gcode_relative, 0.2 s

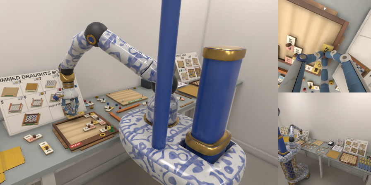R 512 231 63, -11 1 -99, 98 -16 -12, 5, tips 0 -12 145, 9 5 145, -9 5 144. Base. Camera -388 562 542, 68 -64 -36, -67 -74 3

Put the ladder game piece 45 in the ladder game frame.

G91 G1 X0.2 Y0.2 Z-10.1 A0.0 B0.0 C0.0 S7.6
